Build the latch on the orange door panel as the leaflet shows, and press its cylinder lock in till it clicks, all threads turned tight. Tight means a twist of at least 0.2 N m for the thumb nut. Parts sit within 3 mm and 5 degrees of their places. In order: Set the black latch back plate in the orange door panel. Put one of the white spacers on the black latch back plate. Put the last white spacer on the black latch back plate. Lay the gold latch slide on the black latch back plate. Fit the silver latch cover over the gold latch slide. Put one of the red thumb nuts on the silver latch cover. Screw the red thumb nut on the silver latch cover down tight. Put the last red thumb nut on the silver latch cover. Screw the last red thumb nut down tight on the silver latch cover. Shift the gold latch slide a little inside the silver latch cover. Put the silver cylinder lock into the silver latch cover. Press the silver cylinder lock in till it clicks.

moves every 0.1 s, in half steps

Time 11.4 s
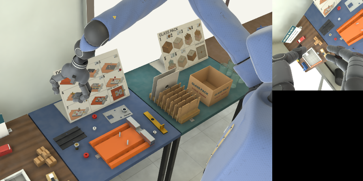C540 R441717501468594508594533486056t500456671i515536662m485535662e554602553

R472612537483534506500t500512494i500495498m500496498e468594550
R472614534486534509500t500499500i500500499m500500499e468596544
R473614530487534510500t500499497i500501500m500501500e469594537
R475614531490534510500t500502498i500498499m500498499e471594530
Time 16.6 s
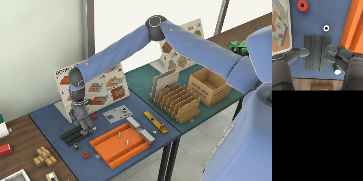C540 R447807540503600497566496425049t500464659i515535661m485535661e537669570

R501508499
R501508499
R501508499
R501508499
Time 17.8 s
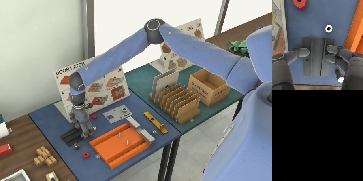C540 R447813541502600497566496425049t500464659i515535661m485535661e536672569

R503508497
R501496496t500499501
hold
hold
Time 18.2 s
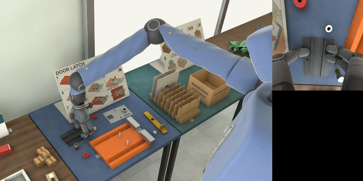C540 R447813541502600497566496425049t500464659i515535661m485535661e536673569

hold
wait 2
R503500497t500504499i500496499m500495499
R503502497t500505499i500495499
hold
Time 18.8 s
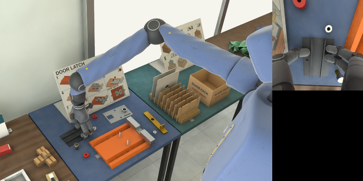C540 R447813540502600497566496425043t500466658i515532660m485532660e536673570

Rt500505500i500495500m500495500
Rt500505501i500495500m500495500
Ri500499500m500499500
Rt500503498i500497498m500497498
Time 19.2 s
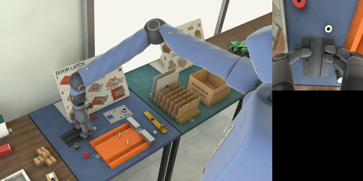C540 R447813540502600497566497425037t500470659i515529661m485529661e537673570

Rt500511495i500490496m500490496
Rt500518491i500484493m500484493
Rt500519491i500483493m500483493
Rt500520491i500483493m500483493
Rt500520490m500483493
hold
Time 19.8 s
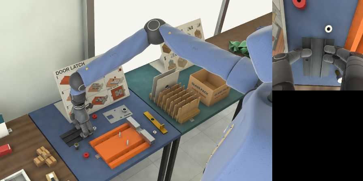C540 R447813540502600497566497425034t500471658i515527659m485527659e536673570

R500500497500500500500
R500498497
R500494497
R500492497
R501488499
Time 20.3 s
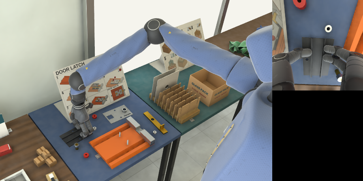C540 R447812540503600497566496425033t500471659i515527659m485527659e537672570

R501478499
R503464500501500501500
R514454506503500506500
R528446511504502513500
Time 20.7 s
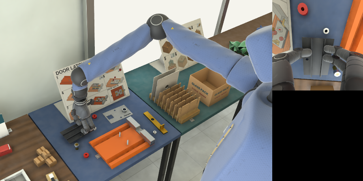C540 R449805542499600499566500425033t500472659i515527659m485527660e540668572

R544448509506502520500
R555452506510500527500
R571458499513500532500e586468567
R585458491513502535500e593470566
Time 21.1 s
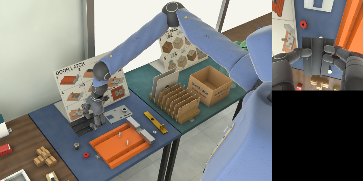C540 R462795543478597508563521425033t500472659i515527659m485527660e557659587

R600462481510504527500e587476557
R609466475504504513500e573480543
R604474471496502493500t500520488i500484494e548480525
R600484469488502475500e527484512
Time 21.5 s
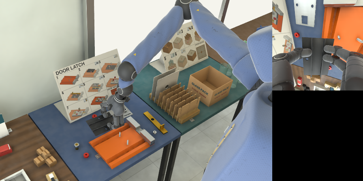C540 R485789538473596510560525424033t500472659i515527660m485527660e572653596

R583490472486502466500e511486503
R568496477484502465500
R562502477487502468500
R556506477490502473500
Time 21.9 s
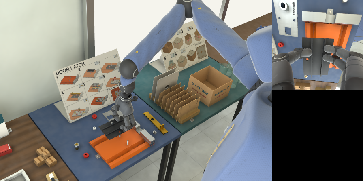C540 R501789533495600501562504422033t500472659i515527660m485527660e574650597

R555516478493502482500
R554522480494500489500
R538526487497500494500e504520507
R518528493e497518503
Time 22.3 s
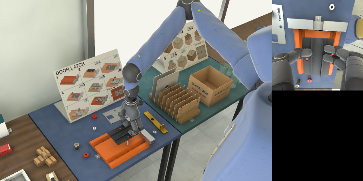C540 R511795530502600497562497421033t500472659i515527660m485527660e575654598

R506518494
R500506497
hold
hold
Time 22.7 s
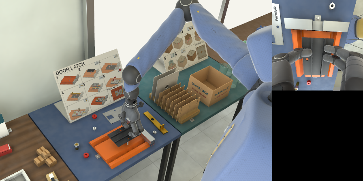C540 R511797530502600497562497421033t500472659i515527660m485527660e574656598

hold
R500498497
R499502499497500500500
R497506500496500499500
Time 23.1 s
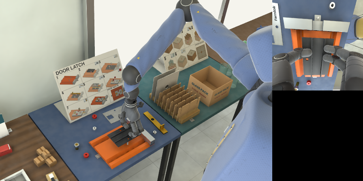C540 R511798530502600496562495421033t500472659i515527660m485527660e575656598

R496510501496500499500
R497510500
R501506499499500501500
R501502499
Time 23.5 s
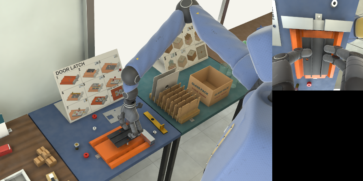C540 R510800531503600494562494422033t500472659i515527660m485527660e575658599

R500500497
hold
hold
hold
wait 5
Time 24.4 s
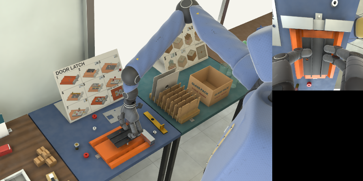C540 R510800531502600494562494422033t500472659i515527660m485527660e575659599

R503498497499498499500
hold
hold
R500500497
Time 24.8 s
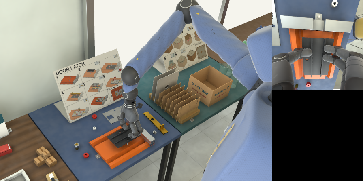C540 R510801531503600493563493422033t500472659i515527660m485527660e575659599

R500504497
R500506497
R500506497
R501508499
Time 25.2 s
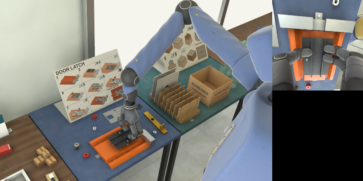C540 R510803531503600493562493422033t500472659i515527660m485527660e575661599

R503508497
R501506496
R500506497t500520487i500484493m500484493
R500508497
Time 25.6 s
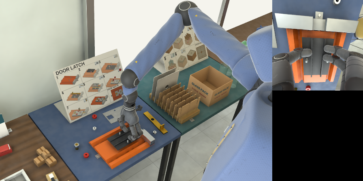C540 R510805531503600493562493422033t500472658i515527660m485527660e574662599

R501508496
R501508496
R501508496
R503508497
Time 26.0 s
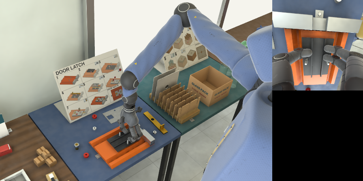C540 R510808531503600493562493422033t500472658i515528661m485528660e574664599

R503506497
R501504496
hold
hold
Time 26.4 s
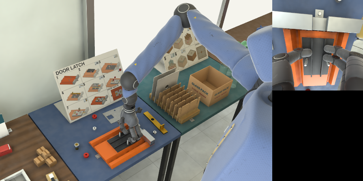C540 R510809531503600493562493422033t500472658i515527660m485527660e573665599

R500496497
hold
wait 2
R501498499t500517490i500486494m500486494
Rt500508496i500494498m500494498
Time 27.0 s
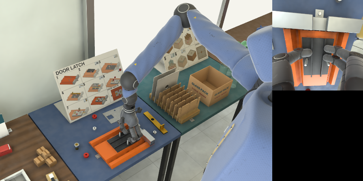C540 R510808531503600493562493422033t500472658i515528660m485527660e573665599

Rt500499500i500501500m500501500
Rt500498500i500502500m500502500
Rt500496500i500504500m500504500
Rt500495500i500505500m500505500
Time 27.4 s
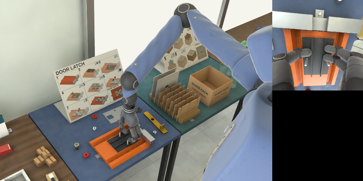C540 R510809531503600493562493422038t500470658i515530660m485530660e574665599

Rt500494500i500505500m500505500
hold
hold
hold
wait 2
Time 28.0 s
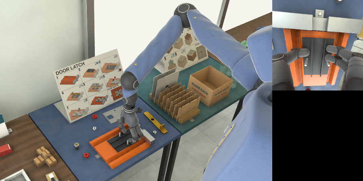C540 R510809531503600493562493422047t500465658i515534660m485534660e574665599

R503480497t500504501i500496500m500496500
R510464498
R530454504503498506500i500495500m500495500
R552454512509494511500t500506500i500495500m500495500
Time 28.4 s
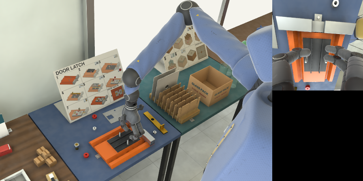C540 R513803531501600494563495423040t500468659i515530660m485530660e578661601

R575458520511488514500t500502499i500498499m500498499e574466530
R591466525511484511500t500508496i500494497m500494497e588478536
R589480526506484500500t500500499i500498499m500498499e592520540
R582498527498486487500t500505498i500494498m500494498e581534535
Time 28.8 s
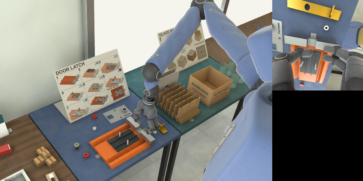C540 R531796537494600501571505430029t500474656i515525658m485525659e596658609

R568514525494490486500t500499502i500500502m500500502
R558524518496494487500t500502500i500498500m500498500
R537530508499496493500t500498502i500502502m500502502
R517532503e520542511
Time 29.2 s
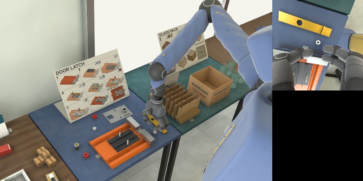C540 R544801542502600498575497434027t500475658i515524659m485524659e606663612

R507520499e514542508
R501506499i500501500m500501500e516530507
R500500497
hold
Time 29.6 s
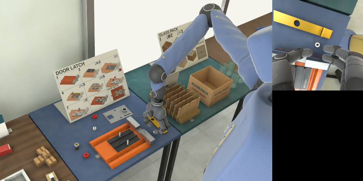C540 R545804542502600498575497434030t500473659i515525660m485525660e608670614

hold
hold
hold
R501510499
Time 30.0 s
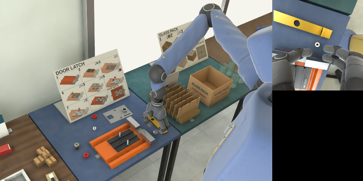C540 R544804542502600498575497434030t500473659i515526660m485525660e608670613

R503520500
R504526499
R504526499
R503522497
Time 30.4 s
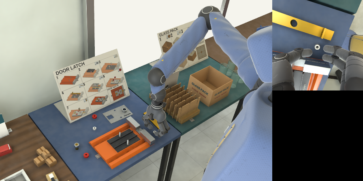C540 R545810543503600498575497434030t500473659i515526660m485525660e607674614

R501518499
R500512497
R500506497
hold
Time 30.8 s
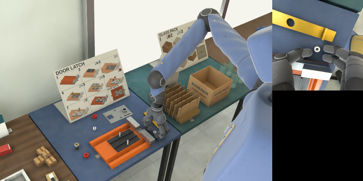C540 R545813543502600498575497434030t500473659i515526660m485525660e607676614

hold
hold
R500498497t500506500i500495500m500495500
hold
Ri500495500m500495500
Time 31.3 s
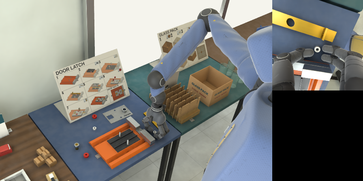C540 R545813543502600498575497434021t500478659i515522660m485522660e607676614

Rt500503500i500495500m500495500
Rt500502500i500495500m500495500
Rt500503500i500495500m500495500
Rt500503500i500495500m500495500
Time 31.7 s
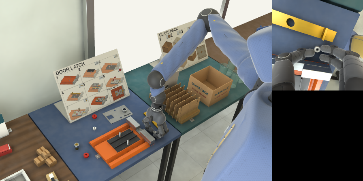C540 R545813543502600498575497434013t500481659i515516660m485516660e607676614

Rt500504500i500495500m500495500
Rt500504500i500495500m500495500
Rt500499500i500499500m500495500
Rt500499499i500500499m500495500
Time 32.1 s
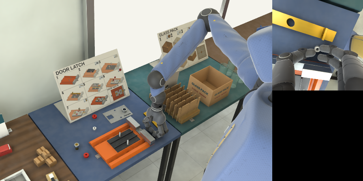C540 R545813543502600498575497434008t500482660i515514661m485510660e607676614

Rt500502499i500498499m500500499
Rt500504498i500497499m500500499
Rt500505498i500496499m500500499
Ri500495498
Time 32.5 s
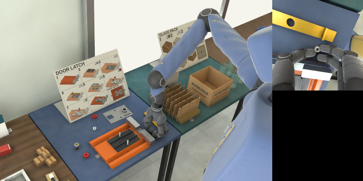C540 R545813543502600498575497434007t500483659i515514661m485509659e607676614

hold
hold
R501496499
R501492499
R500490497
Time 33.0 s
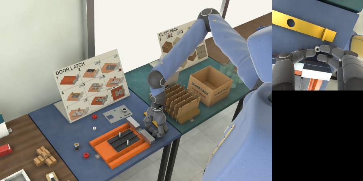C540 R545813543502600498575497434006t500483659i515514661m485509659e607676614

R500486497
R500476497
R499464496500498500500
R493450496503488503500e506464500
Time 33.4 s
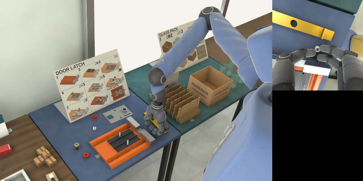C540 R545808543502600498575497434006t500483659i515515661m485509659e608673614

R487442493506480506500
R476440490509472511500
R467444488511466517500
R455446486516462521500
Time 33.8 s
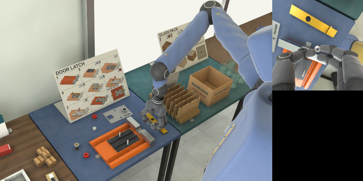C540 R540796541493600504587508451006t500483659i515515661m485509659e607665613

R447452482520458522500e476474490
R439464479520454520500e462478485
R428472477516448510500e459484485
R423482478507450493500e449486481
